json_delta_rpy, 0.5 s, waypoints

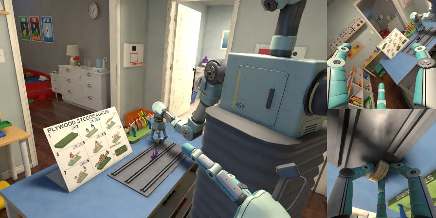R 52 -651 29, -12 -7 -99, 47 -88 1, 41, tips 0 -29 147, 24 14 147, -25 14 146. L 437 148 415, 12 -99 -7, -98 -11 -16, 142, tips 0 82 147, 71 -41 147, -71 -41 147. Base. Camera 650 356 652, -49 -81 -32, -86 50 7

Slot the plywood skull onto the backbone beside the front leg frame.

{"right": {"position": {"x": 0.0, "y": 0.3, "z": 0.3}, "rotation": {"roll": 0.1, "pitch": 0.4, "yaw": 0.6}, "grip": 0.19, "thumb": {"thumb_x": 0.0, "thumb_y": 4.6, "thumb_z": 0.1}, "index": {"index_x": -6.3, "index_y": -4.0, "index_z": -0.3}, "middle": {"middle_x": 7.1, "middle_y": -4.5, "middle_z": 0.1}}, "left": {"position": {"x": -0.2, "y": -0.3, "z": 0.1}, "rotation": {"roll": 0.0, "pitch": -0.1, "yaw": 0.0}}, "base": {"forward": 0.8, "left": 0.3, "turn_left": 0.0}}
